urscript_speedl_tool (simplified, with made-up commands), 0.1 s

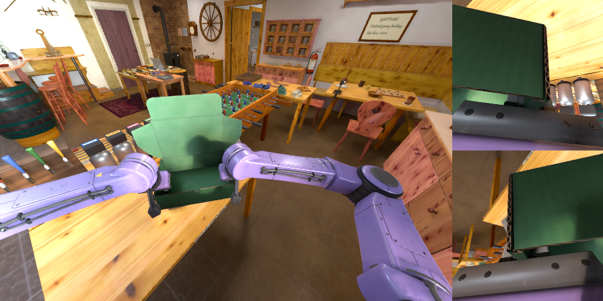R 16 440 389, -10 85 51, -98 0 -19, 13. L -229 444 341, -9 88 48, -98 0 -19, 13. Base. Camera 766, 0 63 78, 100 0 0

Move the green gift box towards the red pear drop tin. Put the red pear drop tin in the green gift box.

right: speedl(in_tool([0.000, 0.000, 0.000, 0.00, 0.00, 0.00]), a=5)
right: rq_move(255)
left: speedl(in_tool([0.000, 0.000, 0.000, 0.00, 0.00, 0.00]), a=5)
left: rq_move(255)
set_base([0.000, 0.000, -0.53])
